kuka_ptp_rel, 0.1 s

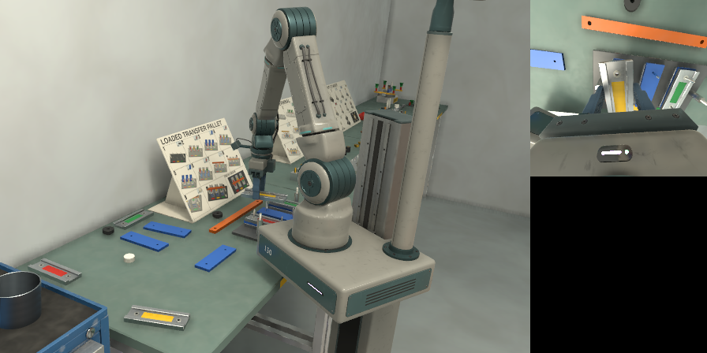R joints 79 20 -18 133 13 29 -61, 27 -354 133, 0 1 -100, -73 -68 0, 52. Torso joints 603. Base. Camera 806 856 691, -52 -79 -33, -85 53 7

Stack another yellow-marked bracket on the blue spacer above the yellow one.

PTP_REL {A1 2.63, A2 1.62, A3 -0.57, A4 -2.11, A5 1.13, A6 0.81, A7 -0.93}
GRIP(41.6)
